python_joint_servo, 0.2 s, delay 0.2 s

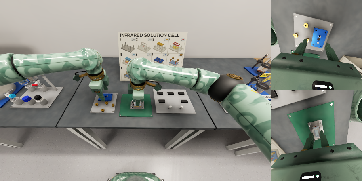R joints 89 13 -83 95 115 -116 29, 481 -7 45, 1 1 -100, -100 0 -1, 22. L joints 104 39 -99 101 119 -97 0, 523 178 58, 1 -1 -100, 100 -1 1, 62. Torso joints 231. Base. Head 1 49. Camera 192 1 462, 66 1 -75, 1 -100 0
right.servo_j([1.546, 0.235, -1.445, 1.656, 2.002, -2.021, 0.500])
right.gripper.move(0.022)
left.servo_j([1.817, 0.683, -1.734, 1.758, 2.070, -1.691, 0.007])
left.gripper.move(0.062)
torso.move(0.231)
base.move(0.000, 0.000, 0.000)
head.move(0.009, 0.851)

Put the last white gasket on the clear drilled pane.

right.servo_j([1.537, 0.238, -1.446, 1.657, 1.991, -2.016, 0.495])
right.gripper.move(0.019)
